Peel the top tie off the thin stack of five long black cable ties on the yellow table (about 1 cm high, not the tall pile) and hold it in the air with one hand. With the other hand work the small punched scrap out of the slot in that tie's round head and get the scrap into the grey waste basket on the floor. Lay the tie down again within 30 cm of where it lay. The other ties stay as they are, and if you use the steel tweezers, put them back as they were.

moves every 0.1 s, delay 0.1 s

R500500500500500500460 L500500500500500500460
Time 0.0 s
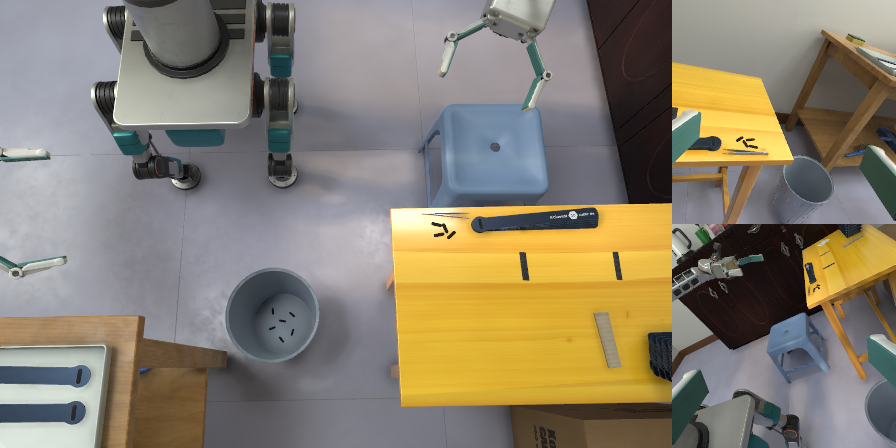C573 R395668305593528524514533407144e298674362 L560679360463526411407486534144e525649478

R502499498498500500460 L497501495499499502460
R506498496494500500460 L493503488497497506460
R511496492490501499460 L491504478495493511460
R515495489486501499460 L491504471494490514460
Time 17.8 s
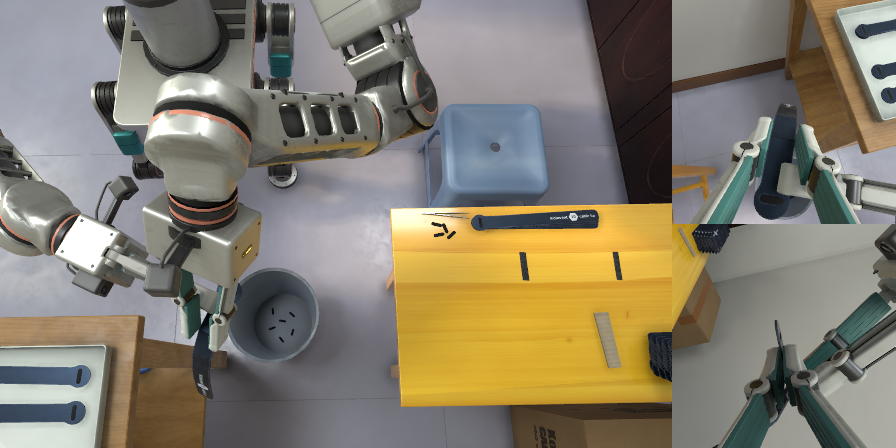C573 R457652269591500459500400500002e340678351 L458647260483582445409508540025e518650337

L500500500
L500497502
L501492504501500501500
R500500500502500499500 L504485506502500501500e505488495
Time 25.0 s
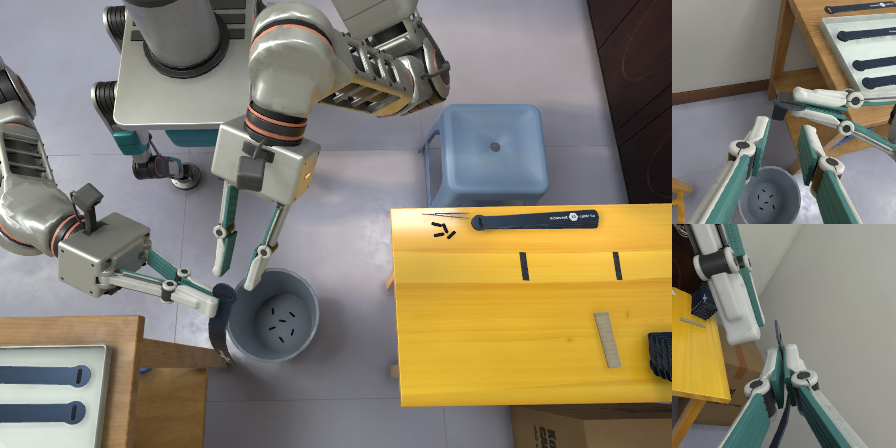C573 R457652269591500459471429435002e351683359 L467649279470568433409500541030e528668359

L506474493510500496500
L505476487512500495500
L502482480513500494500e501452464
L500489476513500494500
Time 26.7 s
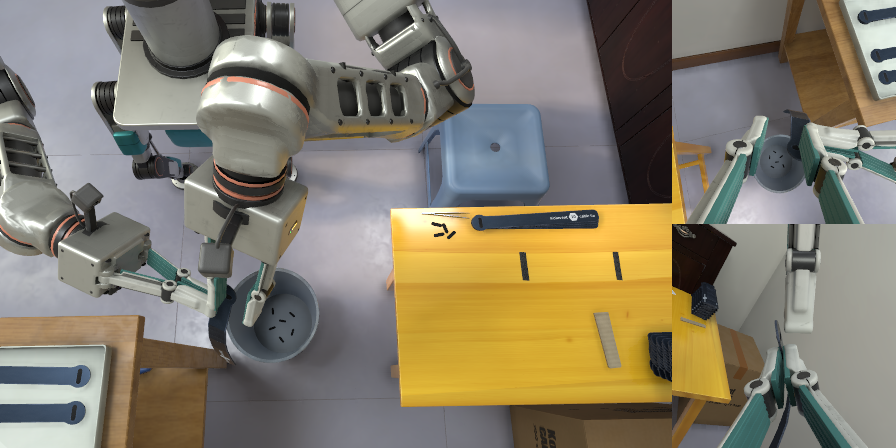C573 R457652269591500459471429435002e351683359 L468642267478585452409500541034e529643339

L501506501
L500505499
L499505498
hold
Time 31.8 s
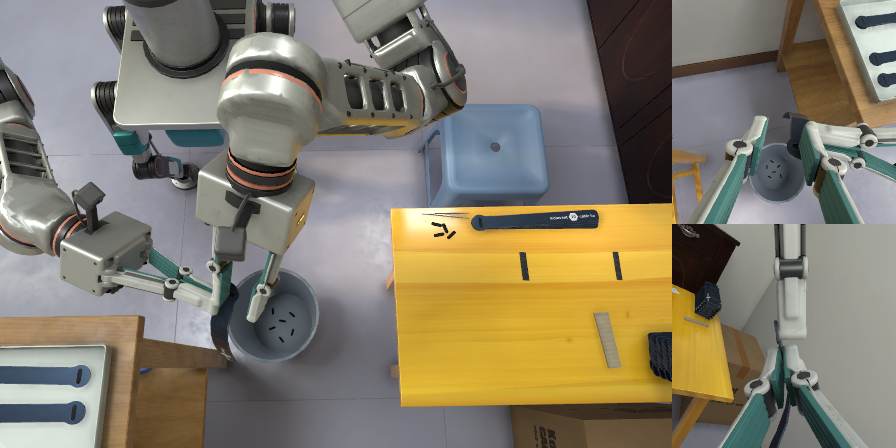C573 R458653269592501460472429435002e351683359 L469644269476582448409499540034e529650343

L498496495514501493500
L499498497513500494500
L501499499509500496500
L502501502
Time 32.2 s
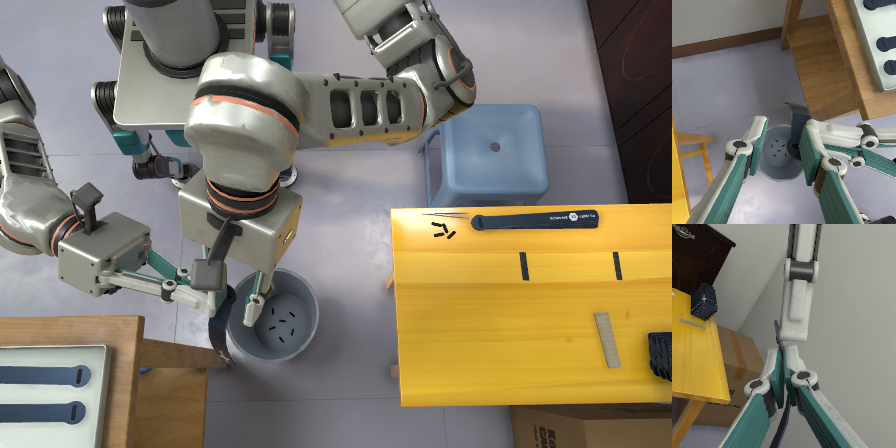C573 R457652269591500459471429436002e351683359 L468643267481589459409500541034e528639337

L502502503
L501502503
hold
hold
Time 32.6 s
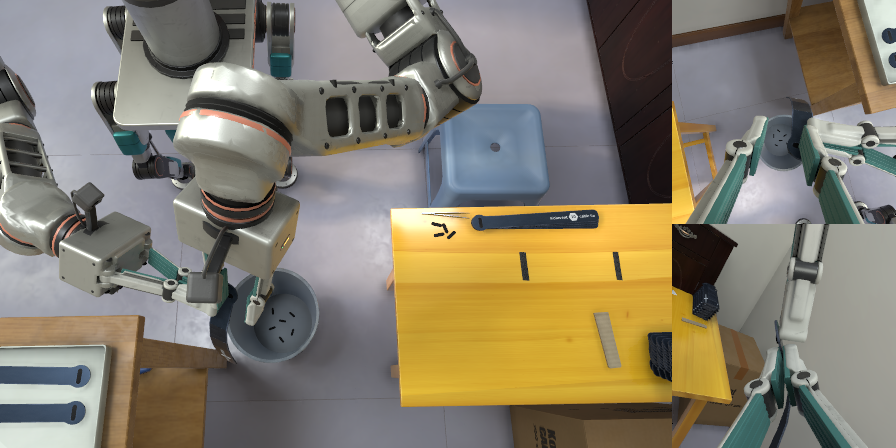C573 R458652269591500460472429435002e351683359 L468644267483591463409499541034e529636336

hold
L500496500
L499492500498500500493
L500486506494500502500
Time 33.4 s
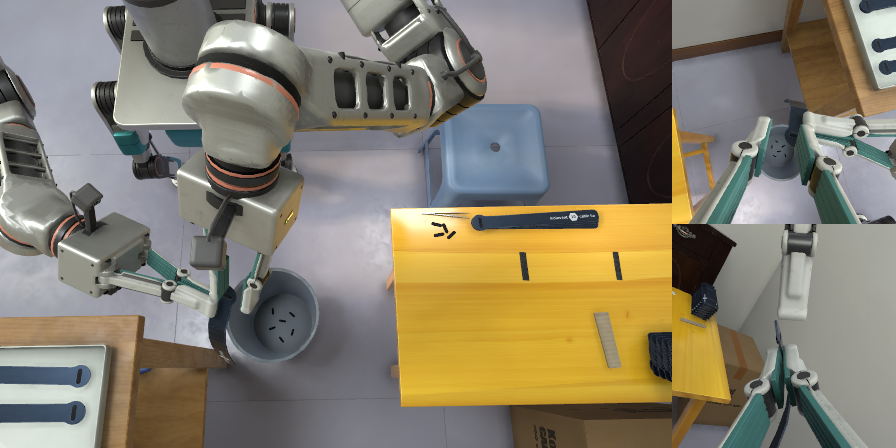C573 R457652269591500459471429435002e351683359 L468639271480587454409500541027e532639339

L498514521483500508500
L495520513484500507500
L493524504487500506500e476560537
L493522495491499504500
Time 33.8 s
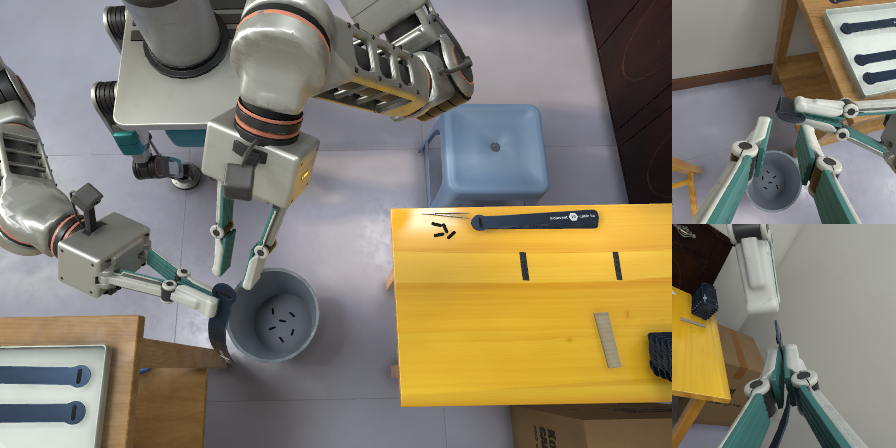C573 R457652269591500459471429435002e351683359 L468642278472574439409500541027e532657351

L493517490
L495509490
L496504492
L497500494
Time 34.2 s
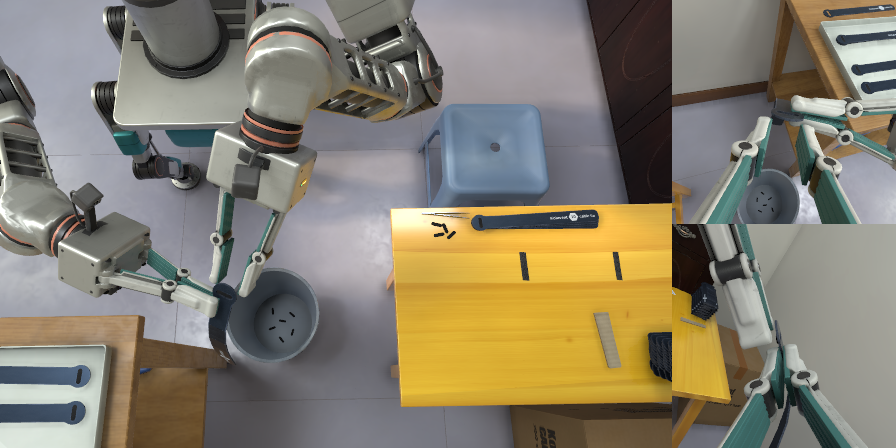C573 R457652269591500459471429435002e351683359 L466648276470568433409500541027e525668357

L498498496
hold
L499499499
hold
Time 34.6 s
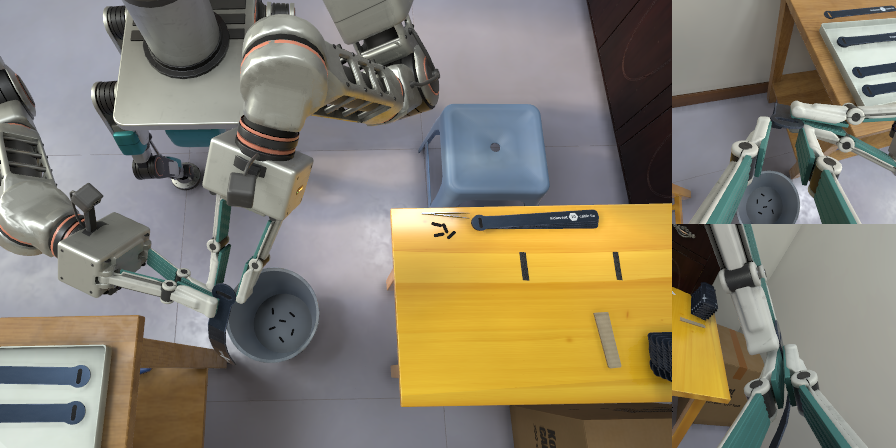C573 R457652269591500459471429436002e351683359 L465648274470568433409500541027e524668356

hold
L500499500500500500490
hold
hold
hold
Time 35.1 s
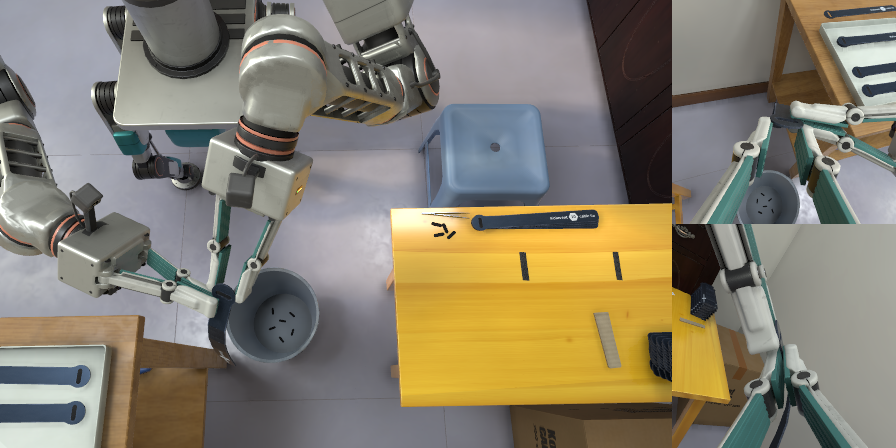C573 R457652269591500459471429435002e351683359 L465648274470568433409500541022e524668356

L500501500
L501502502
L502504504
L503505507
L504505509
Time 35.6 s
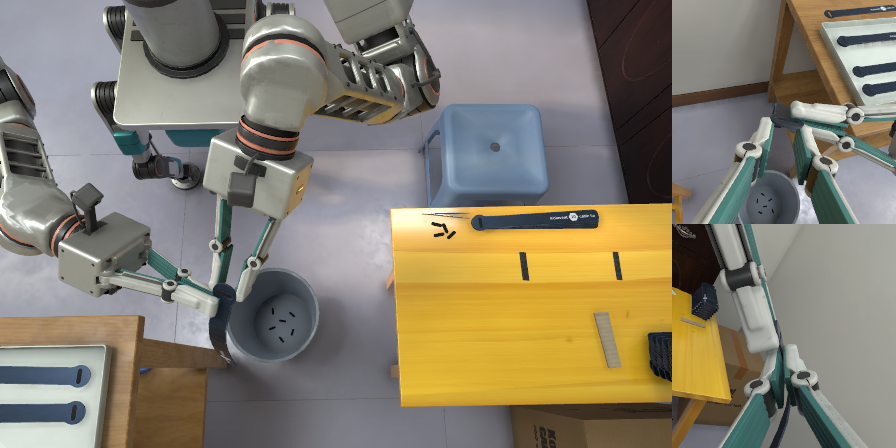C573 R457652269591500459471429435002e351683359 L465649275470568433409500541022e524668356

L504504509e503505509
L504502507e502504506
L502502505
hold
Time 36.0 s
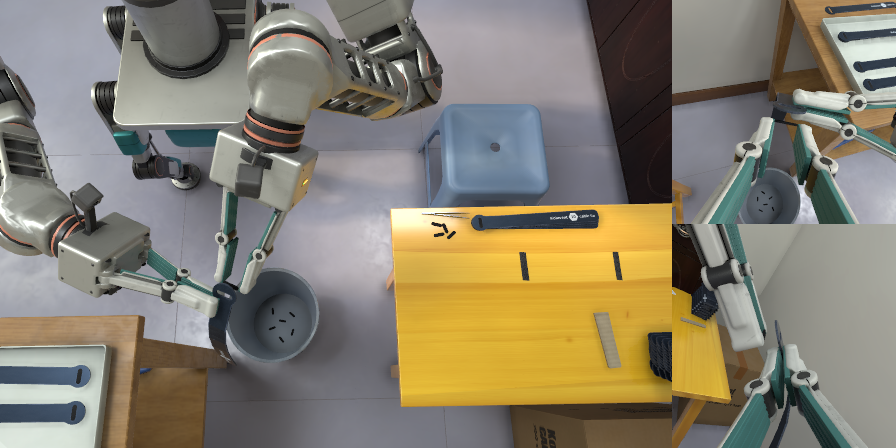C573 R457652269591500459471429435002e351683359 L467650278470568433409500541022e525670359

hold
L500500500
hold
L502501500
L509506501499498502500
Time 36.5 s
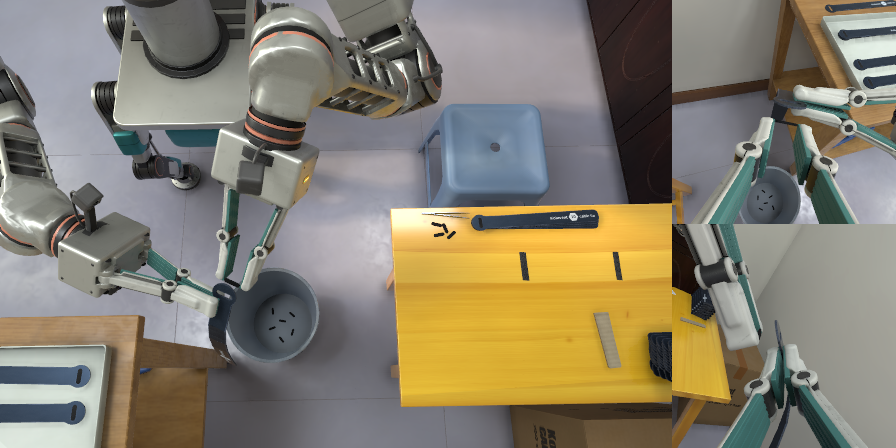C573 R457652269591500459471429435002e351683359 L467650278470568433409500541022e526670359

L516515502499496504500
L519533500501493506500e497525534
L516551496505491506500e489530537
L509564492507490505500e481530535
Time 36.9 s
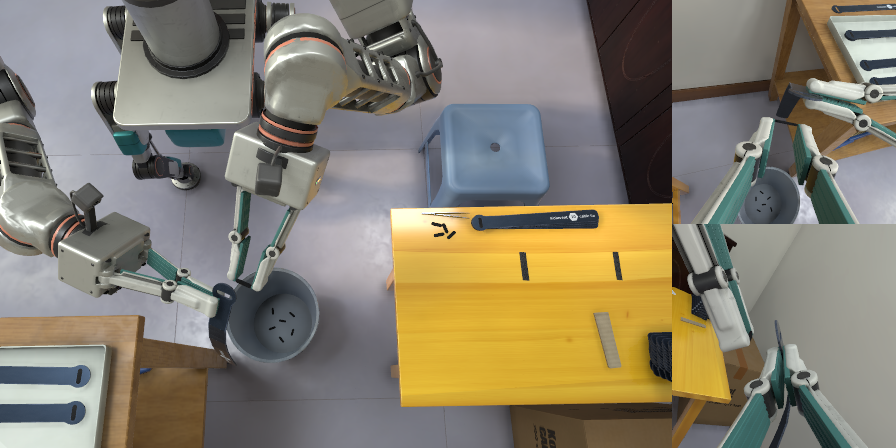C573 R457652269591500459471429435002e351683359 L471654279470567432407497538022e526674365

R500500500499500500500 L504570490509491504500e478526531
R500499500496500502500 L499571492509492503500e478523527
R500500500491500504500 L497572493509493502500e479519524
R500501500483500508500 L494573496509493501500e481517522
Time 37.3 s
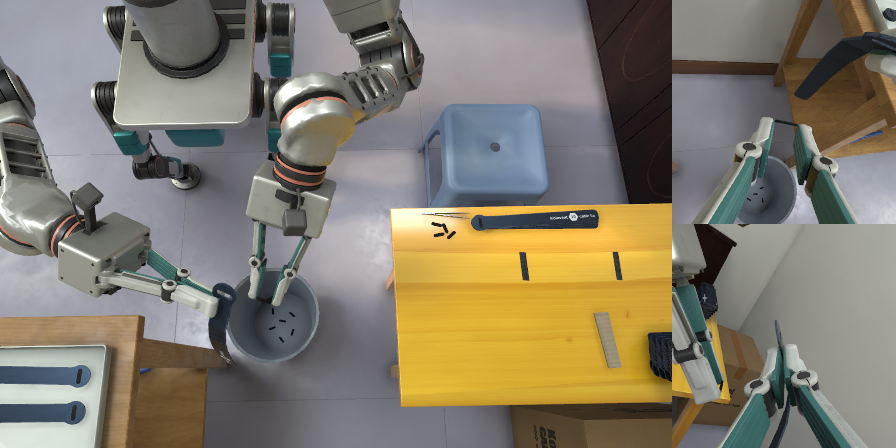C573 R457652269591500459472428436002e351683359 L473675276473571436405488528022e520683376

R500500500475500511500 L493572497508494500500e481515519
R500500500470500513500 L492572500508494499500e483513518
R500500500468500514500 L491572502508495498500e483511516
R500499500468500515500 L491572505508496498500e484510515
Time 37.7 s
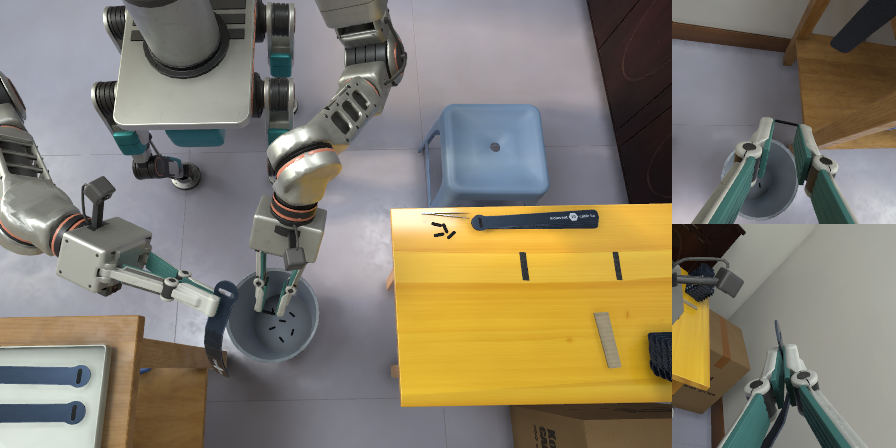C573 R457652269591500459480413455002e347682356 L471699274476577441403485519022e514688382

R500500500469500515500 L490571507507497497500e485509514
R500500500473499513500 L489572509507498497500e486508513
R500501500479499510500 L489571510506498497500e486507511
R499499500486500506500 L488570512506499496500e486506509
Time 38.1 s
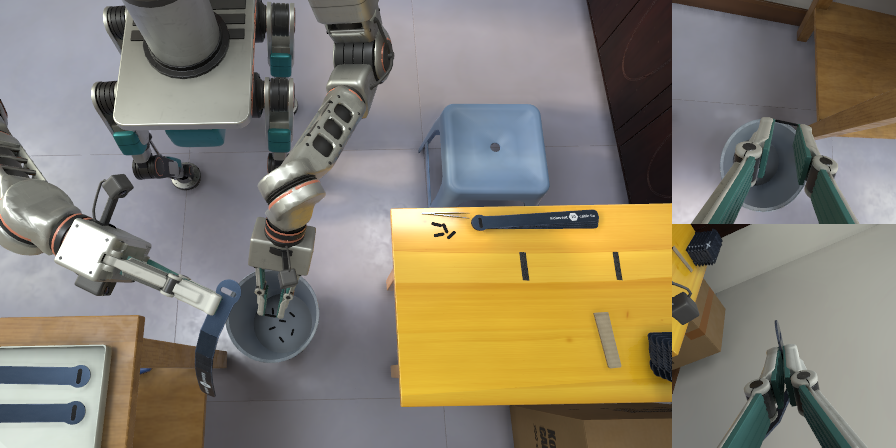C573 R457652269591500459495401488002e341680352 L468723276481583447402486514022e509691387

L488570513506500496500e486505507
R500500500 L487569514506501496500e486505505
L487569515505501496500e486504503
L488569516505502496500e487503501
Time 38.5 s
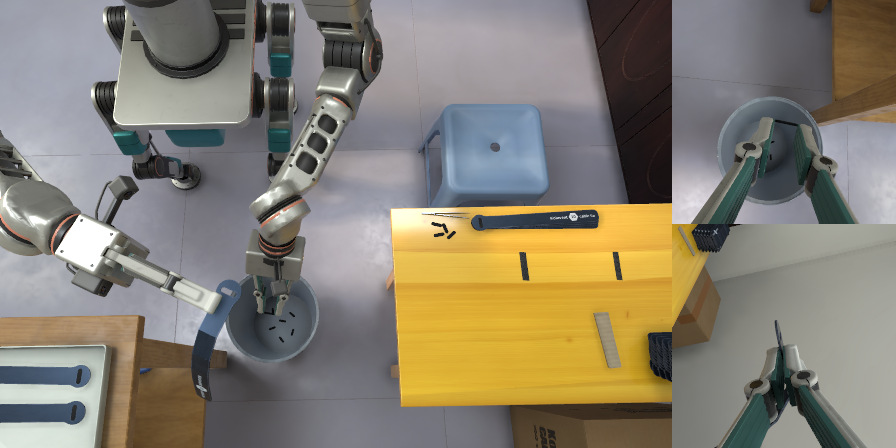C573 R457652269591500459500400500002e339678351 L464745280485587453401489513022e504693389

L488569516504503496500e486502499
L489569515503504496500
L489569514503505496500
L492564510502505497500
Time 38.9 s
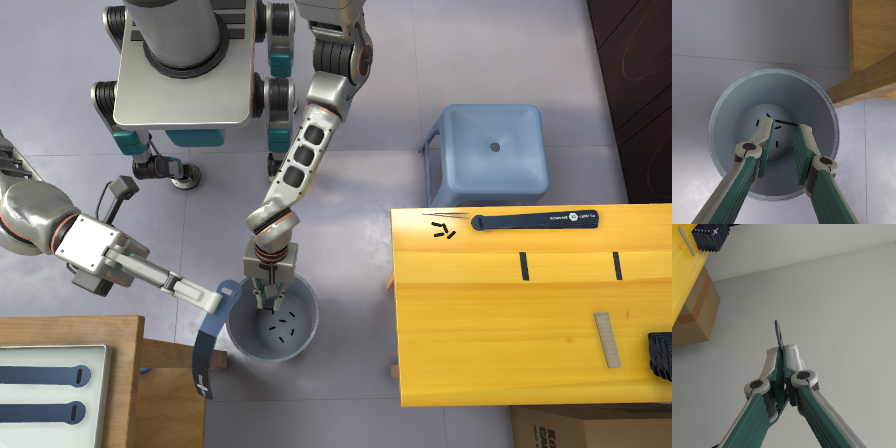C573 R457652269591500459500400500002e339678351 L460768285487590458401493515022e500693388

L495555506501505498500
L498543502500504499500
L500530499499503500500
L501518498
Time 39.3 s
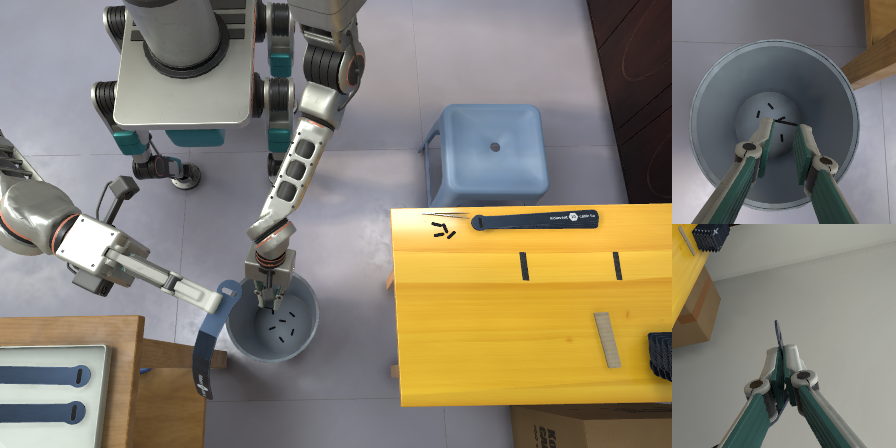C573 R457652269591500459500400500002e339678351 L457786287488591461402496520022e496693383

hold
hold
hold
hold
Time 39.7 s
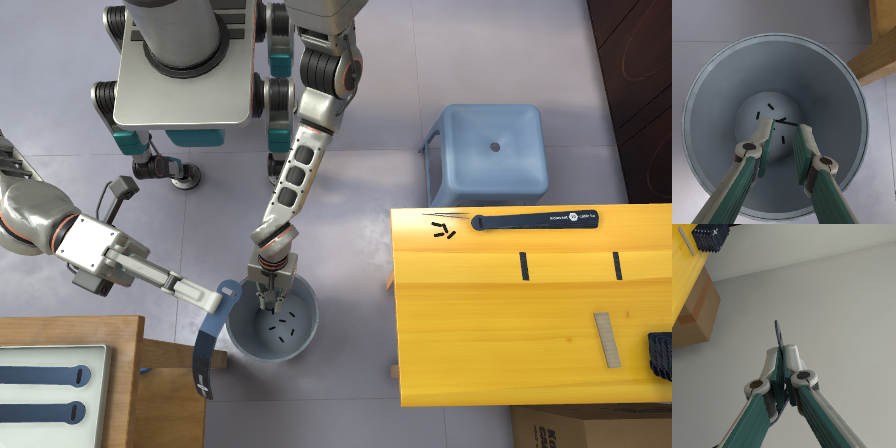C573 R457652269591500459500400500002e339678351 L457792287487591460403496522022e495692381

L500500500500500500514
hold
hold
hold
hold
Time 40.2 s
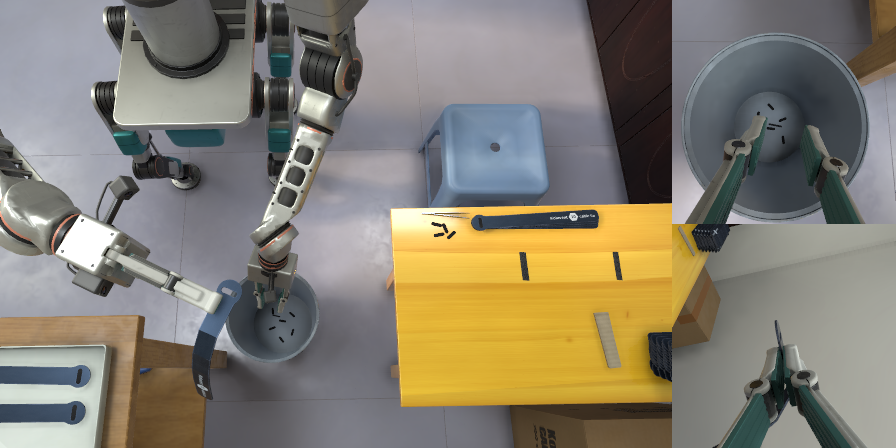C573 R457652269591500459500400500002e339678351 L457792287487591460403496522036e495692381

hold
L506490494498499502500
L511478488496499503500e513501507
L519461480495498505500
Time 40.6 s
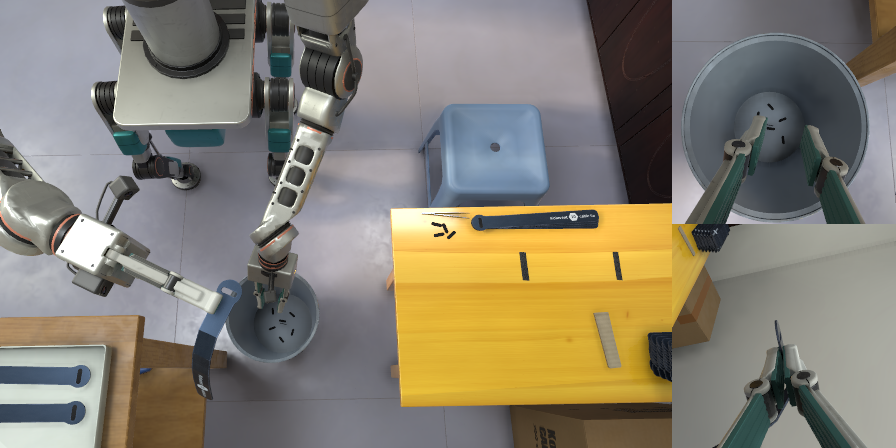C573 R457652269591500459500400500002e339678351 L458791286487591460403496522036e495692381

L522450475494498506500
L524441472493497506500
L522437472493498506500e529494504
L520434473494498505500e527493501
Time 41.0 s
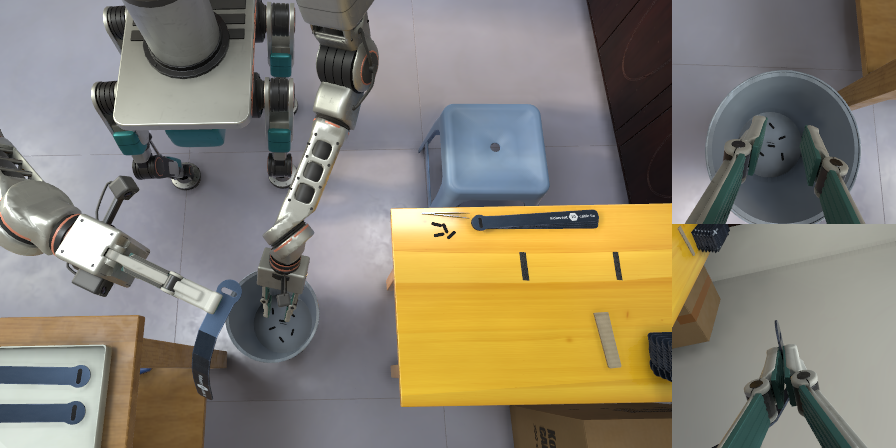C573 R457652269591500459500400500002e339678351 L463780280483588455402492520036e504691384

L519433474495499505500e525492498
R500500500 L518432475495500504500e524490494
L516432476495500504500e523489492
L514431477495501503500e521488489
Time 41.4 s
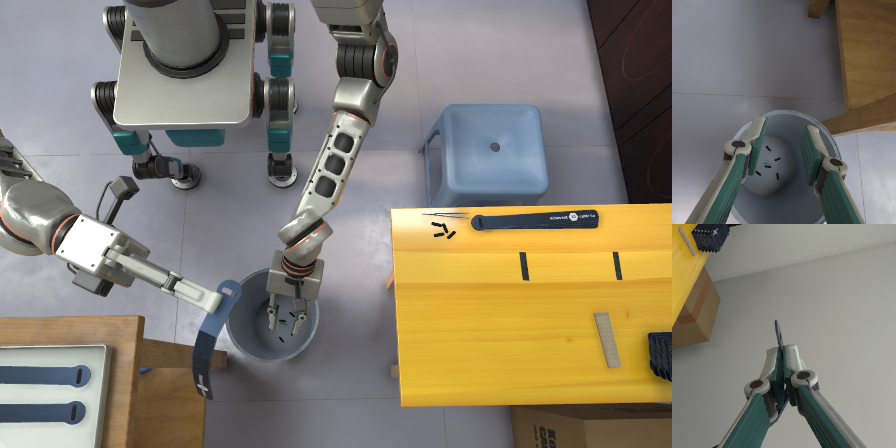C573 R457652269591500459500400500002e339679351 L471756271479583448403487519036e512689384

L514431479496501503500e520488487
L513431480496501502500e519487486
L513429481496501502500e518486484
L512429483496501501500e517484482
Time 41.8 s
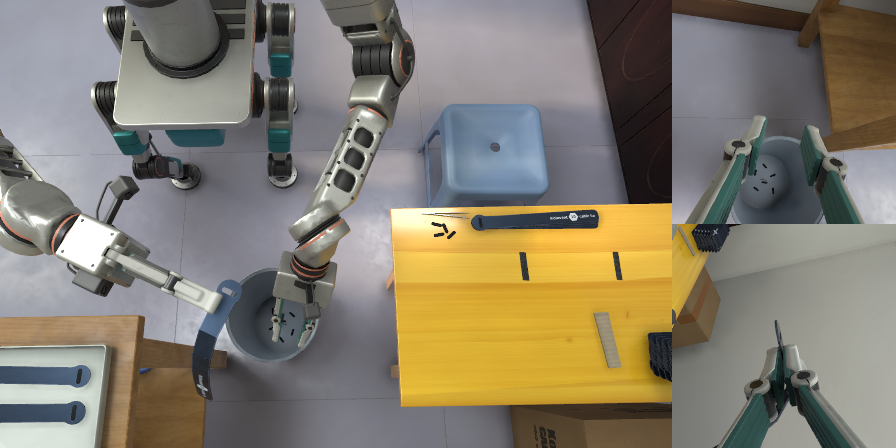C573 R457652269591500459500400500002e339679351 L475733264476579444403485520036e519685380

L511428484496502501500e517483481
L511429486496502500500e516482480
L510428488496502499500e516480479
L510428490496502499500e515479478
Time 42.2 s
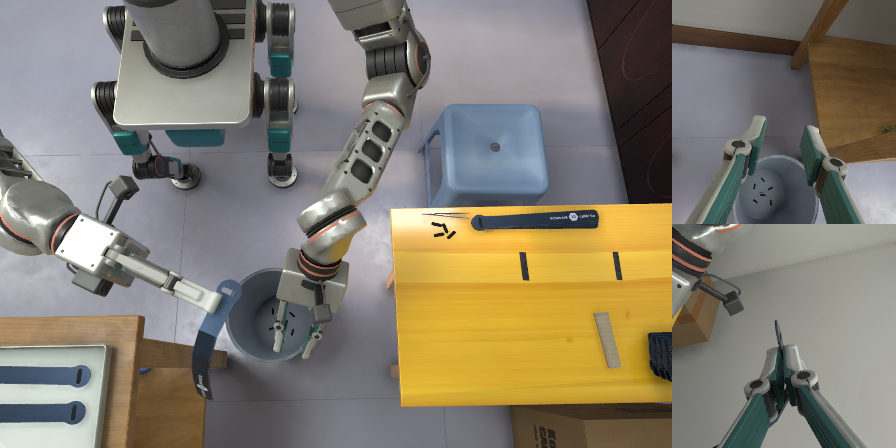C573 R457652269591500459500400500002e339678351 L479710258474576441404485522036e525680374

L509427491496503499500e515477476
L509427493496503498500e515475475
L508427495496503498500e515473474
L506426497496503497500e514471474
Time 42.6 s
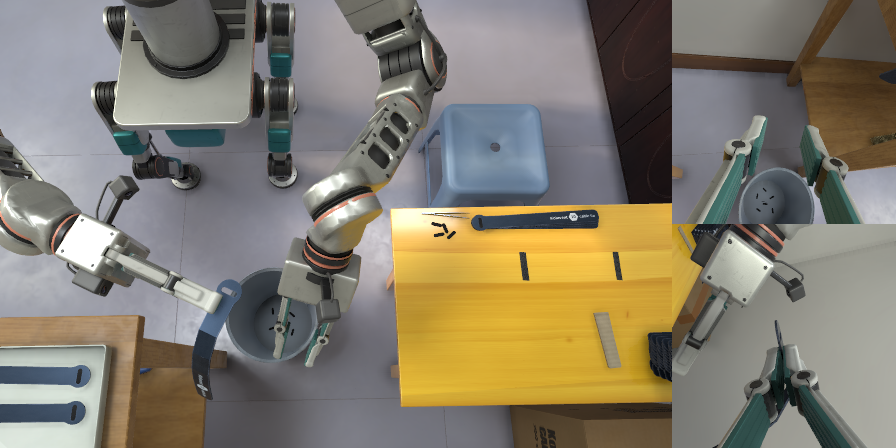C573 R457652269591500459500400500002e339679351 L482686255474574438404488526036e530673367

L505426499496504497500e513468473
L502427500497504496500e511465471
L499427503498504496500e510462470
L490429505499505495500e505458466
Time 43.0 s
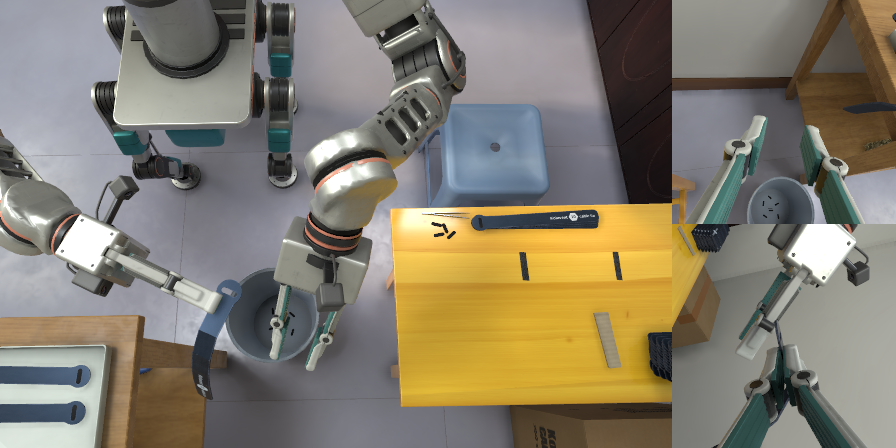C573 R457652269591500459500400500002e339679351 L484662255474572435405492530036e534663358

L481434507500506494500e500455463
L464450509504507494500e490457460
L450469510507507493500e480461459
L444490510509506494500
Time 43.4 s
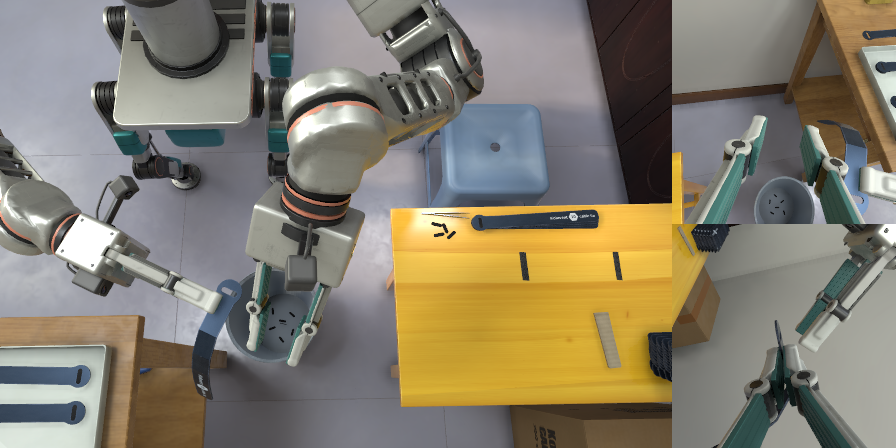C573 R457652269591500459500400500002e339678351 L479641257475573437406498535036e535649347

L447504509508505495500
L461514506507503497500
L473519504
L486519502503501499500
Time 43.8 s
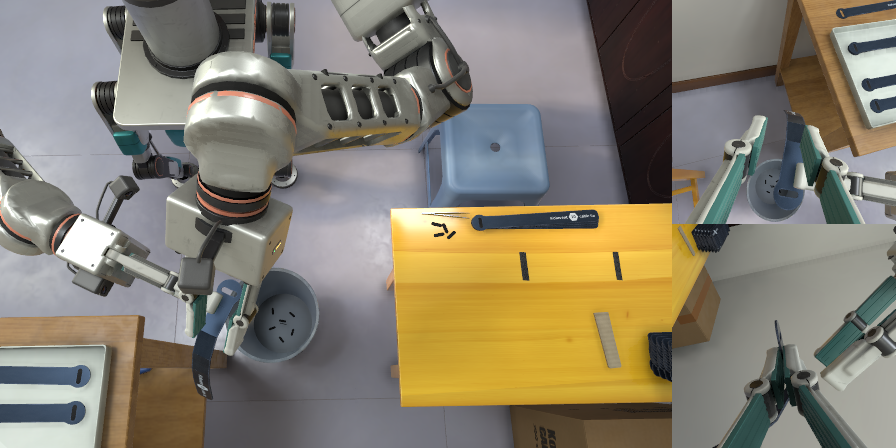C573 R457652269591500459500400500002e340679351 L464639259476580445408500540036e527642337

L494517501
L498514500
L499512500
hold
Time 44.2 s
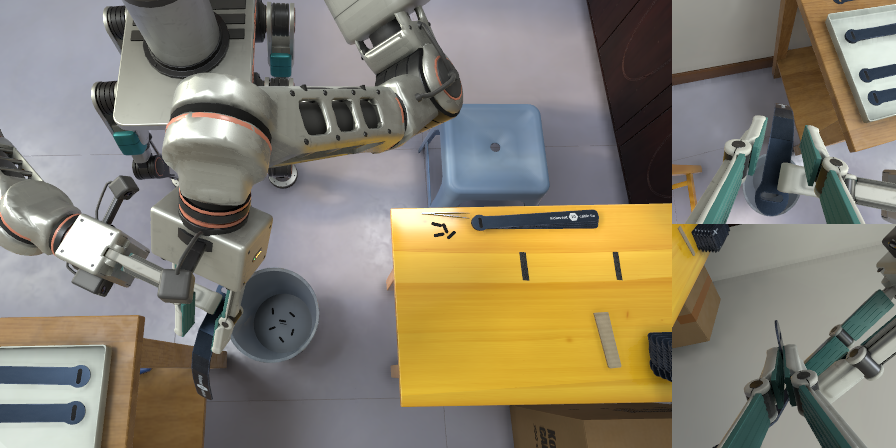C573 R457652269591500459500400500002e339678351 L459645260477582448409500541036e525644337

hold
L500501500
hold
hold
hold
